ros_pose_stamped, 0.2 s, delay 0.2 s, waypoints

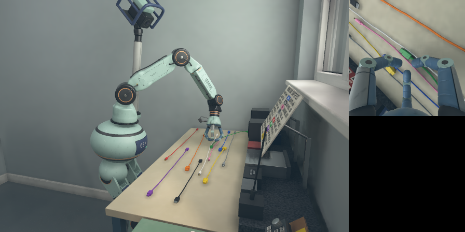R 460 147 35, 3 -44 -89, -4 89 -45, 22, tips 0 -19 132, 16 10 133, -16 10 133. Base. Camera 692 -1206 487, -32 92 -21, 95 32 -3
pose: {position: {x: 0.4596, y: 0.1471, z: 0.0354}, orientation: {x: -0.023, y: 0.973, z: -0.229, w: 0.011}}
gripper: {position: 0.0221}
thumb: {thumb_x: 0.0000, thumb_y: -0.0192, thumb_z: 0.1324}
index: {index_x: 0.0163, index_y: 0.0099, index_z: 0.1327}
middle: {middle_x: -0.0162, middle_y: 0.0097, middle_z: 0.1326}
base: {forward: 0.0000, left: 0.0000, turn_left: 0.000}

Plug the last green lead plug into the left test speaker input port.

pose: {position: {x: 0.4565, y: 0.1186, z: 0.0219}, orientation: {x: -0.027, y: 0.991, z: -0.130, w: 0.011}}
gripper: {position: 0.0229}
thumb: {thumb_x: 0.0000, thumb_y: -0.0195, thumb_z: 0.1324}
index: {index_x: 0.0168, index_y: 0.0102, index_z: 0.1327}
middle: {middle_x: -0.0166, middle_y: 0.0100, middle_z: 0.1326}
base: {forward: 0.0004, left: 0.0000, turn_left: -0.001}
